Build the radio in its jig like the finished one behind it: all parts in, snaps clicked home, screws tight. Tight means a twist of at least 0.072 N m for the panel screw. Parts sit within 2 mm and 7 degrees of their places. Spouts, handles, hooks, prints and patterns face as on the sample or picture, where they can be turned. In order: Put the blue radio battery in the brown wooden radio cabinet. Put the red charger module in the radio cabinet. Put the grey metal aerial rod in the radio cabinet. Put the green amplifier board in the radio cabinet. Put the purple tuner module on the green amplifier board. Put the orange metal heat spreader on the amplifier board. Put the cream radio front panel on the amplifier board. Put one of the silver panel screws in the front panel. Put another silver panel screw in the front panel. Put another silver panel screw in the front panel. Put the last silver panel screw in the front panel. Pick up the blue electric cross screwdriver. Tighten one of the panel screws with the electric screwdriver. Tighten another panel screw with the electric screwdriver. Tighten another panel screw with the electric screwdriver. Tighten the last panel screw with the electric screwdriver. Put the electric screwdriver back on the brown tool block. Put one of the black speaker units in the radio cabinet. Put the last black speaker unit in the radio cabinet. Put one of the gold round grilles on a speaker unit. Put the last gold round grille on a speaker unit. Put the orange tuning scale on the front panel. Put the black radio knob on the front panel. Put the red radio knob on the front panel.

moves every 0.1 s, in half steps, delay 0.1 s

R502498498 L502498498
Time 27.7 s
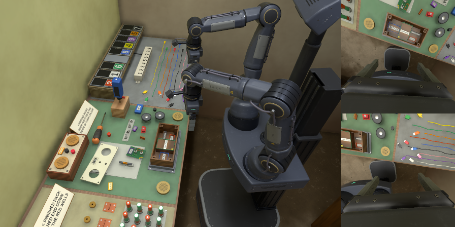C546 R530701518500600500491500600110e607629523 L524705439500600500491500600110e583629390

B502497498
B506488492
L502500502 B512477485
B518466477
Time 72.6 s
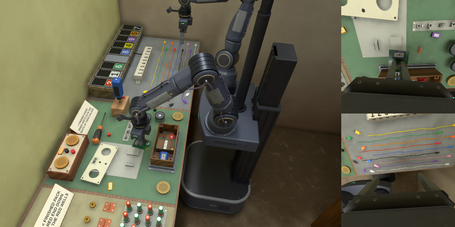C546 R523701595500600500517500599110e599629580 L476743439499600500526500597012e539634434

L597490519500488498500
L583502518500490500500
L563510512500492500500
L543512508500494498500
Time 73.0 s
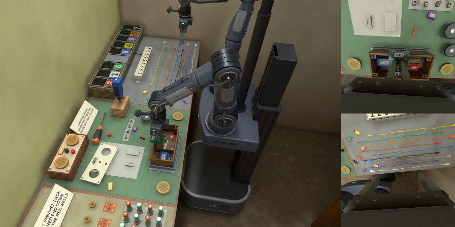C546 R523701595500600500517500599110e599629580 L493741443499600500519500598012e550631432

L524512504
L512510503
L506508501
hold
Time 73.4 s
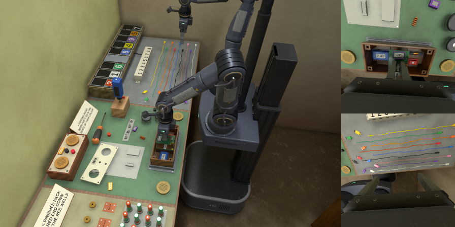C546 R523701595500600500517500599110e599629580 L499744444500600500516500599012e553630432

hold
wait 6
L500504500500498500500
L500510500
L500522500
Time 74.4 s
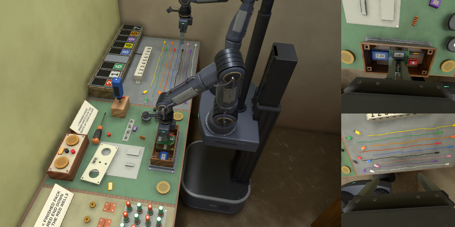C546 R523701595500600500517500599110e599629580 L499745444500600500515500599012e551631432

L500532500500500502500
L502530500
L502522500
L502516500
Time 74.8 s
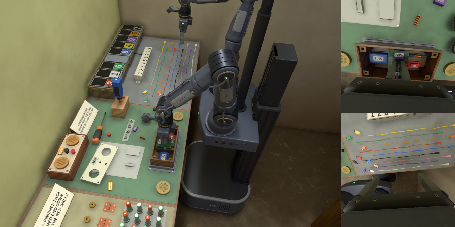C546 R523701595500600500517500599110e599629580 L499751444500600500515500599012e546632433

L502510500
L502506500
L502504498
hold
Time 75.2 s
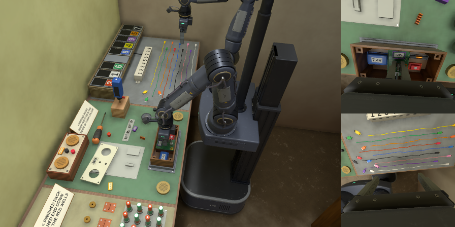C546 R523701595500600500517500599110e599629580 L499754444500600500515500599012e544632433

hold
hold
L500498500500500500532
hold
L502500500
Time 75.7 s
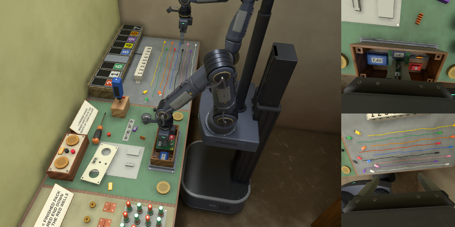C546 R523701595500600500517500599110e599629580 L498754444500600500515500599012e544632433

hold
hold
hold
L502498500
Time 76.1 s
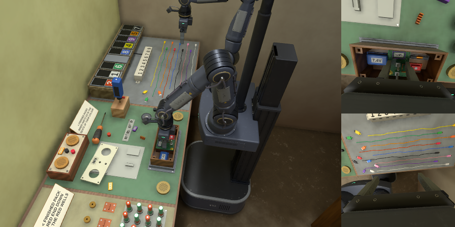C546 R523701595500600500517500599110e599629580 L499754444500600500515500599044e544632433

hold
L502494500
L502486500
L500470500
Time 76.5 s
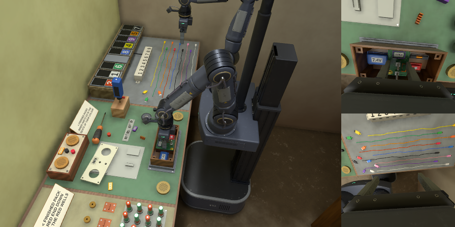C546 R523701595500600500517500599110e599629580 L499753444500600500515500599044e545632433

L500448500
L495442506
L483454514500502500500
L463472531500506500500
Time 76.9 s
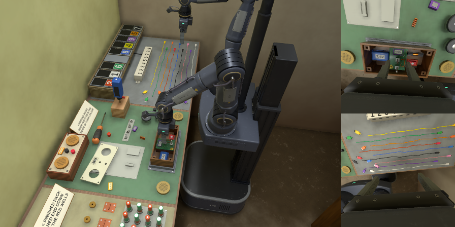C546 R523701595500600500517500599110e599629580 L498743445500600500515500599044e552631432

L441486547500510500500
L428500557500512500500
L422510561500512500500
L422516561500512500500
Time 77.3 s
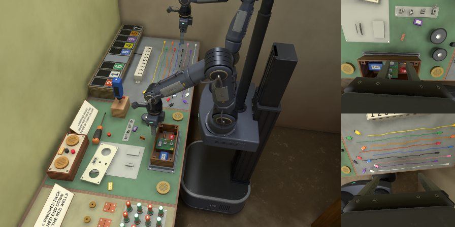C546 R523701595500600500517500599110e599629580 L482742457500600500523500597044e539633437

L422522561500512500500
L426526559502512500500
L430530556502512502500
L443530545500508502500
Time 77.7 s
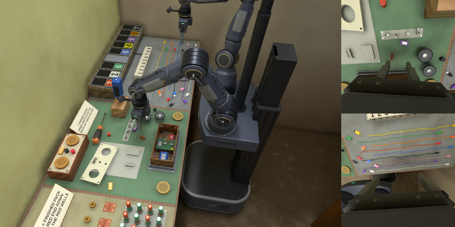C546 R523701595500600500517500599110e599629580 L468746468501600500531500595044e525637443

L457528534500506502500
L474522520
L487518509
L496512504500502500500
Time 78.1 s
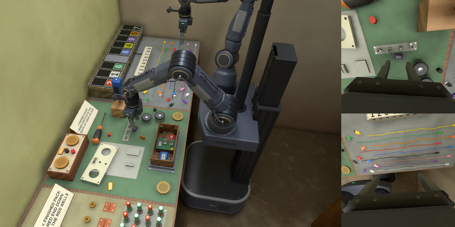C546 R523701595500600500517500599110e599629580 L459753475500600500535500594044e514644449

L500506500
L502502500
hold
L502500498
hold
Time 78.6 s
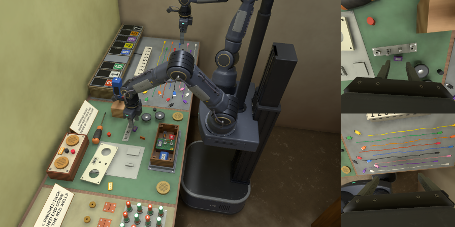C546 R523701595500600500517500599110e599629580 L459754475500600500536500593044e513645449

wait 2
L502514500500498500500
L502528500
L502536498
L502534498
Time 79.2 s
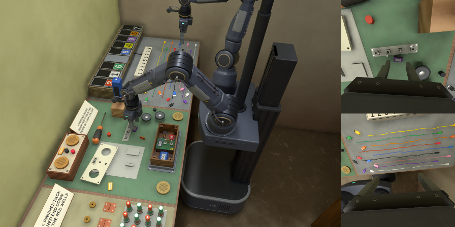C546 R523701595500600500517500599110e599629580 L459758475500600500535500594044e510647450

L502526500
L500516500
L500510500
hold
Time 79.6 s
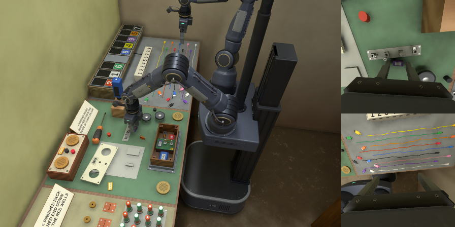C546 R523701595500600500517500599110e599629580 L459763475501600500535500594044e508649451

L502500498
hold
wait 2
L502498500502500502460
L502498500502500502460
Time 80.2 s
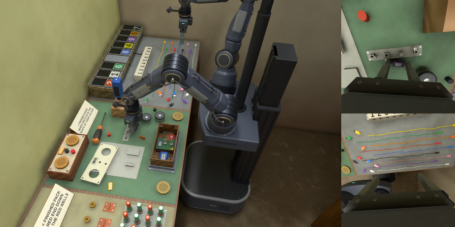C546 R523701595500600500517500599110e599629580 L459764475500600500535500594044e508649451

L502498500500500500460
L500500500500500500460
L500500500
hold
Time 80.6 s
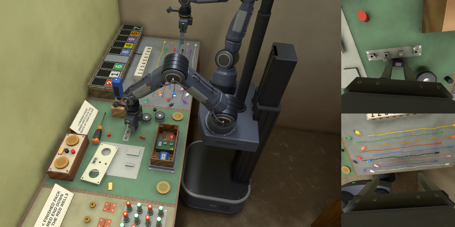C546 R523701595500600500517500599110e599629580 L459764475500600500535500594029e508649451

hold
L502498498
L502484498
L502464500
L509446495500498500500
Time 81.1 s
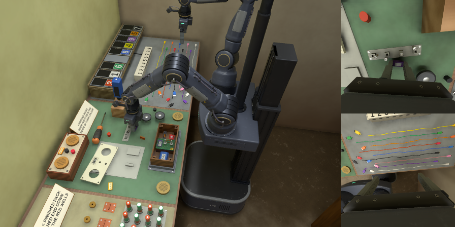C546 R523701595500600500517500599110e599629580 L459760475500600500535500594029e510647450

L522438482500496500500
L542438464500494500500
L561448448500490498500
L573460435500488498500
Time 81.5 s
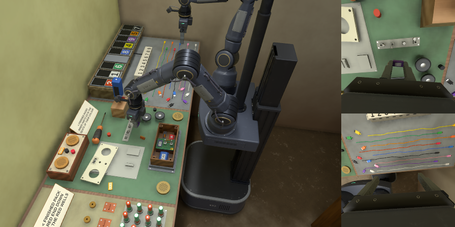C546 R523701595500600500517500599110e599629580 L467748468500600500530500595029e522639444

L579470429500486500500
L579480431498486500500
L579488431498486498500
L570494440500488498500
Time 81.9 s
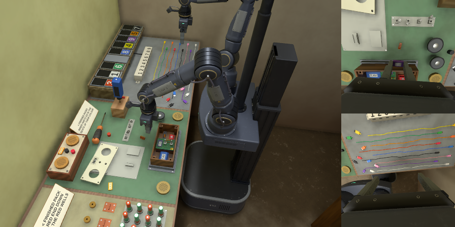C546 R523701595500600500517500599110e599629580 L483743453500600500520500598029e539633436

L555500453500492500500
L537504467500494500500
L522506480
L513506489
